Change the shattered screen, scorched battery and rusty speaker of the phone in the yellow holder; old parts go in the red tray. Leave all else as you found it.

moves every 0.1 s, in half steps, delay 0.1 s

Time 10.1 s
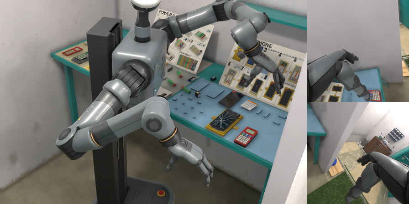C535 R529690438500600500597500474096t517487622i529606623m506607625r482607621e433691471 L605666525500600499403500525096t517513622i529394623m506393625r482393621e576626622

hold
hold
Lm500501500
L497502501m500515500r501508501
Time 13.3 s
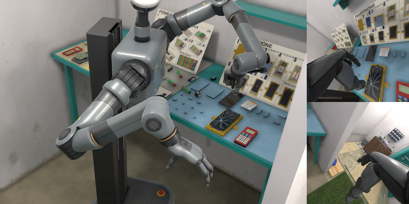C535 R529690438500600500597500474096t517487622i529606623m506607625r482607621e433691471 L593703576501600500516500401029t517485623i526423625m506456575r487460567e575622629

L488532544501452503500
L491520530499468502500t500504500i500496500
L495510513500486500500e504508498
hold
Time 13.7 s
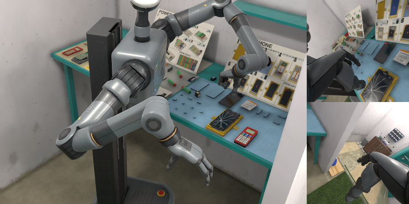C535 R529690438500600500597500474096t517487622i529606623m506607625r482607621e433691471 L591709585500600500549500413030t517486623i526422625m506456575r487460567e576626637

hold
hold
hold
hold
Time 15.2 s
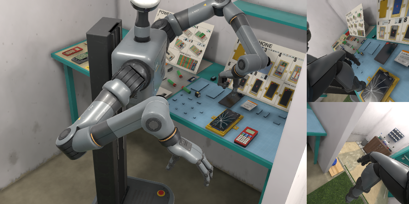C535 R529690438500600500597500474096t517487622i529606623m506607625r482607621e433691471 L590710586500600500550500414035t517489623i527419625m506456575r487460567e576625637

L497522498500490500500t500498500i500501500
L496546491500478500500t500490499i499509499m500500499r500500499
L498572485500464500500t500497500i500502500m500500501
L501590479500456500500t501493500i500506500m500500499
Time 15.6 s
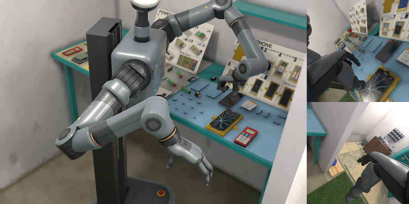C535 R528690438500600500597500474096t517487622i529606623m506607625r482607621e433691471 L590716584500600500560500420027t517483623i526424624m506456574r487460567e577628636

R497502501 L499598478498454499500t500502501i500499501m500500501
L498592480498456499500t500505500i500496500r500500501
L497572489498470499500t500507500i501494500
L496550495498484499500
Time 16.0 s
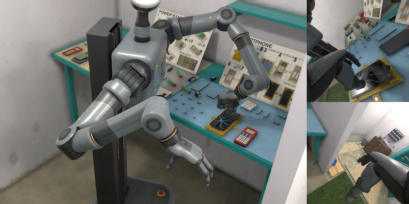C535 R529690438500600500597500474096t517487622i529606623m506607625r482607621e433691471 L591737580500600500583501444032t517487623i527421625m506456575r487460567e582644632

L497526498
hold
hold
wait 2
L497502501
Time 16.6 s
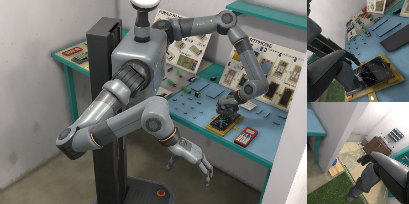C535 R529690438500600500597500474096t517487622i529606623m506607625r482607621e433691471 L591740579500600500585500447034t517488623i527419625m506456575r487460567e583646631

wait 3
L497508501
L500514500501500498500e503514479
L500516500e503516479
L500512500e503516483
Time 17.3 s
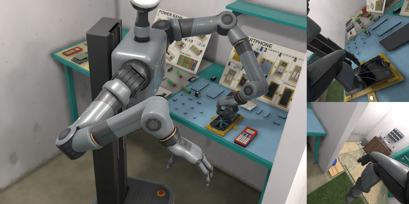C535 R529690438500600500597500474096t517487622i529606623m506607625r482607621e433691471 L591742579500600500585500447034t517488623i527419625m506456575r487460567e583646630

L496510502e503516488
L496508502e503516488
Le503516488
hold
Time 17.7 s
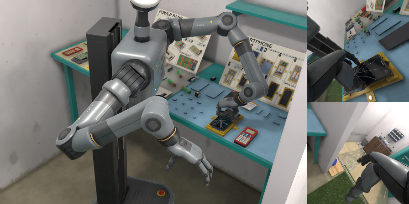C535 R528690438500600500597500474096t517487622i529606623m506607625r482607621e433691472 L591743579500600500585500447034t517489623i527419625m506456575r487460567e583647630

hold
Lt500494500i500505500
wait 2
Lt500499500
hold
Li500501500
Lt501488499i499511499m500500498r500500498
Lt501476497i498522496m500500497r500500497
Lt502466493i497531492m500500497r500500497
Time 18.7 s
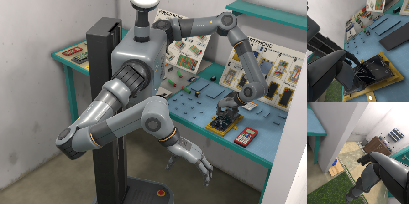C535 R528690438500600500597500474096t517487622i529606623m506607625r482607621e433691471 L591743579500600500585500447034t517489623i527420625m506456575r487460567e583647630

Lm500500497r500500497
Lm500500497r500500497
Lm500500497r500500497
Lm500500497r500500497
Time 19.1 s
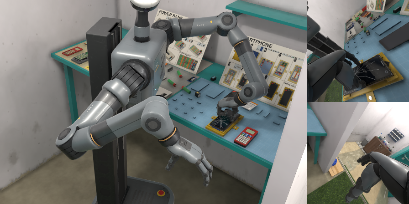C535 R528690438500600500597500474096t517487622i529606623m506607625r482607621e433691471 L591743579501600500585500447031t516486624i526421625m506456571r487460563e583647630

hold
Lt503469493m500500497r500499497
hold
Lt503470493i498529492m500500497r500499498
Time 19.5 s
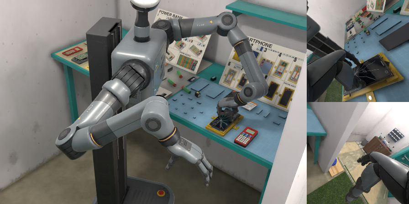C535 R528690438500600500597500474096t517487622i529606623m506607625r482607621e433691471 L591743579501600500585500447031t516486624i526421625m506456567r487459559e583647630

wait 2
L497504501t503471494i498528493m500499498r500499499
L497502501
L497500501t503472494i498527493m500499499r500499499
hold
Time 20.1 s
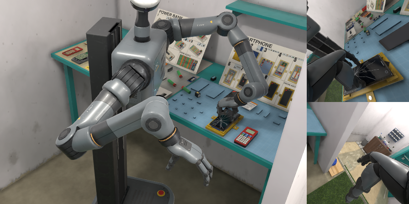C535 R528690438500600500597500474096t517487622i529606623m506607625r482607621e433691471 L591743579500600500585500447031t516486624i526421625m506455563r487458557e583647630

L497498501500500500500t503473494
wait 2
L497496501
hold
L497494501
L497492501
L497494501
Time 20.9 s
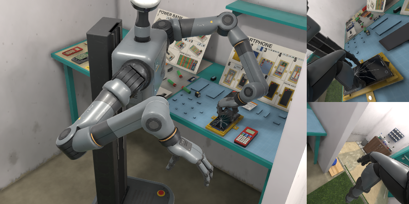C535 R529690438500600500597500474096t517487622i529606623m506607625r482607621e433691471 L591743579500600500585500447032t516486624i526421625m506455563r486457556e583647630

Li498526494
hold
hold
L497494501t503474495
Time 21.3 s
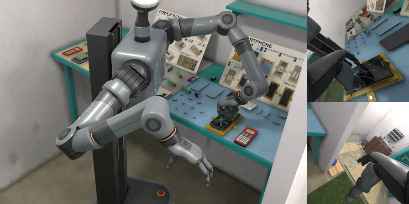C535 R529690438500600500597500474096t517487622i529606623m506607625r482607621e433691471 L591742579500600500585500447031t515486624i526421625m506455563r486457556e583646630

L496488502
L496480502
L497476501t504475495i498525494
L497466501
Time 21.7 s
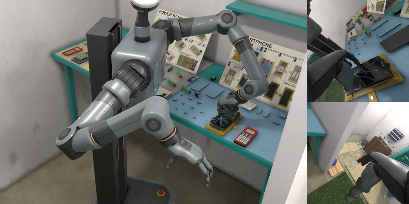C535 R528690438500600500597500474096t517487622i529606623m506607625r482607621e433691472 L591739579500600500585500447031t515486624i526421625m506455563r486457556e583645631

L497462501i498524494
L497462501t504474495i498525494
L497466501
L497474501
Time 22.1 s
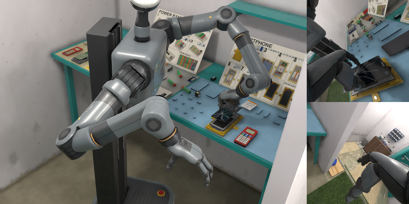C535 R528690438500600500597500474096t517487622i529606623m506607625r482607621e433691471 L591731579501600500585499447031t515486624i526421625m506455563r486457556e581640633

L497482501
hold
L497498501
hold
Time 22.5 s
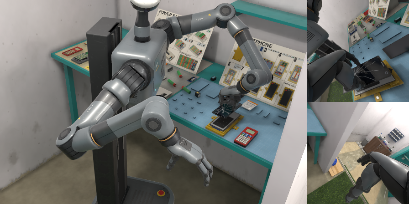C535 R529690438500600500597500474096t517487622i529606623m506607625r482607621e433691471 L591727579500600500585500447031t515486624i526421625m506455563r486457556e581639634

hold
B498500504
B491500518
R496500502 B481499537
R494498506 L493498508 B473499553
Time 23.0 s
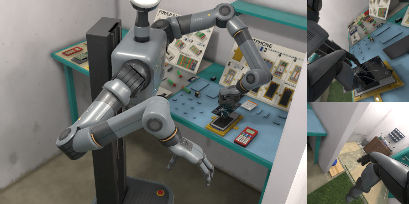C535 R530690439500600500597500476096t517487622i529606623m506607625r482607621e434691471 L590728581500600500586500449031t515486624i526421625m506455563r486457556e579639636

B469498560
R494498506 B468498560
B472498553
B478498537
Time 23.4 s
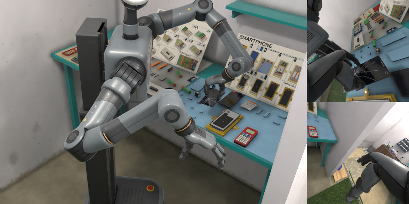C535 R542689455500600500600500493096t517487622i529606623m506607625r482607621e442691468 L575727605500600500594500465031t515486624i526421625m506455563r486457556e555638656

R501506491 B487499519
hold
R499504495 L501502494
hold
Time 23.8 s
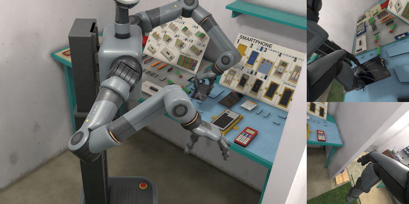C535 R545689461500600500600500501096t517487622i529606623m506607625r482607621e444691467 L566727614501600500596499472031t515486624i526421625m506455563r486457556e542638664

L497502501
hold
hold
hold
